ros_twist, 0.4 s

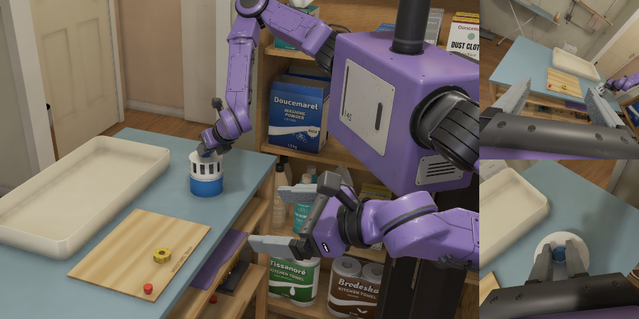R 374 -417 132, 23 -68 -70, -95 -31 0, 24. L 433 285 363, 60 -73 -33, -67 -68 29, 94. Base. Camera 679 895 805, -26 -85 -46, -96 29 2

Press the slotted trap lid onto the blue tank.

right_twist: {linear: {x: -0.001, y: 0.003, z: -0.006}, angular: {x: -0.07, y: -0.02, z: 0.00}}
right_gripper: {position: 0.000}
left_twist: {linear: {x: 0.000, y: 0.000, z: 0.000}, angular: {x: 0.00, y: 0.00, z: 0.00}}
left_gripper: {position: 0.094}
cmd_vel: {linear: {x: 0.000, y: 0.000}, angular: {z: 0.000}}
